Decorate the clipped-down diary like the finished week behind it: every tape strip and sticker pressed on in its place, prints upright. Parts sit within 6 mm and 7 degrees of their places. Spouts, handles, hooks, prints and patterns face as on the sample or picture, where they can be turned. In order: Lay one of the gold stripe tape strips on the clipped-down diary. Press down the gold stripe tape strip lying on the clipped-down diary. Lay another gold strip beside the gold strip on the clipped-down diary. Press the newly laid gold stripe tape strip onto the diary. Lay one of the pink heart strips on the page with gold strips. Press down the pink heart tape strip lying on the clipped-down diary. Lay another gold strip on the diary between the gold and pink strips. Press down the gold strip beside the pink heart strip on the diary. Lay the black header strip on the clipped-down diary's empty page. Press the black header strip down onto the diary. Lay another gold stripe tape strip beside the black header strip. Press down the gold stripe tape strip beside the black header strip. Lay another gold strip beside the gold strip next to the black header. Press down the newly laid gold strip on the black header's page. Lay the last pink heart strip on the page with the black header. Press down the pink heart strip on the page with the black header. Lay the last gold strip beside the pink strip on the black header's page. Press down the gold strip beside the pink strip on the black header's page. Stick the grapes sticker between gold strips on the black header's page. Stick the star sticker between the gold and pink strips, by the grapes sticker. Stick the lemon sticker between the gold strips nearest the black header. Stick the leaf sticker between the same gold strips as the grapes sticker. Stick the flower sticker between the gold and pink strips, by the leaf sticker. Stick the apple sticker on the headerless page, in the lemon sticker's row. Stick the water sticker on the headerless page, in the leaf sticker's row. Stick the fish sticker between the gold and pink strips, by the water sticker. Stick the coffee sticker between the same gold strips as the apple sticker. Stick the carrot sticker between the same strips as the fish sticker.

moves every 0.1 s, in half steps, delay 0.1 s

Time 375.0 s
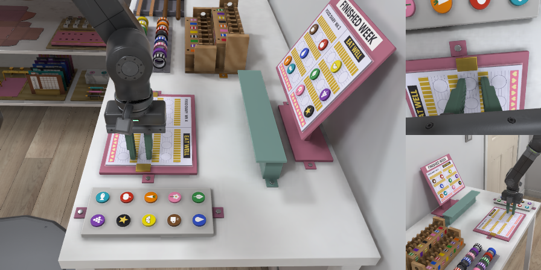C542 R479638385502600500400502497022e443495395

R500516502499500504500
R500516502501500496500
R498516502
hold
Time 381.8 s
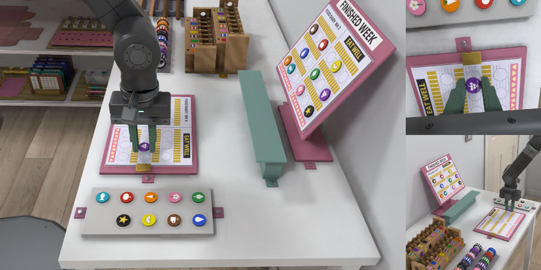C542 R481634386500600499400500497023e440493395

hold
hold
R498498498
hold
R498498498
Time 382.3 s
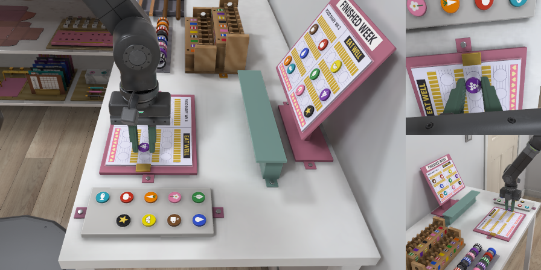C542 R481634385500600500400500497023e440493395

hold
hold
R498510500
R498522500
R498522500
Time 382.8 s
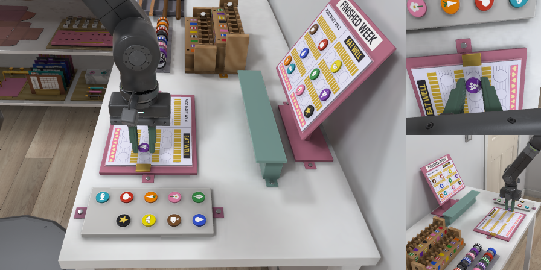C542 R481634385500600500400500497023e441493395

R498516502500500498513
hold
R498502500
hold
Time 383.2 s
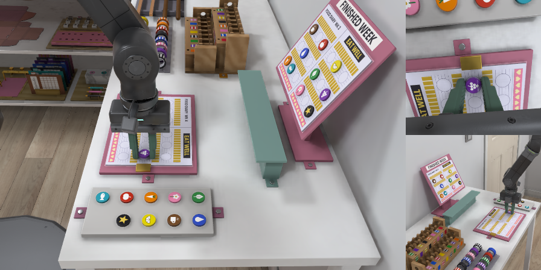C542 R481638385500600500400500497034e443496395

R500498500
R500490500
R502482500
R512482500500500498500
